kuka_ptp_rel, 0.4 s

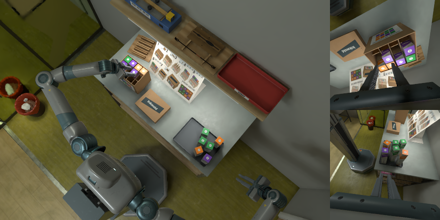R joints 89 78 -80 83 -56 96 -83, 525 -508 263, -2 57 -82, 100 4 0, 16. L joints 120 79 -118 118 82 -61 28, 590 441 228, 49 -12 -87, 24 97 1, 47. Torso joints 753. Base. Camera 275 -261 1723, 17 22 -96, 68 -74 -5

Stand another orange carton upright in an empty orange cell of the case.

L: PTP_REL {A1 -0.28, A2 -6.70, A3 1.14, A4 4.68, A5 4.34, A6 3.20, A7 -4.33}
L: GRIP(50.0)
